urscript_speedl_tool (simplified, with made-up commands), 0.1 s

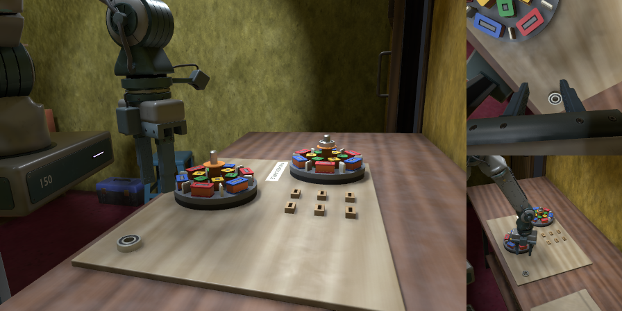R -123 155 481, -1 100 1, 69 1 -73, 48. Camera 1042, -1 25 97, 100 5 0

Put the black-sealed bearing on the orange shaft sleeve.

speedl(in_tool([-0.149, 0.044, 0.093, 0.00, 0.00, 0.00]), a=5)
rq_move(143)
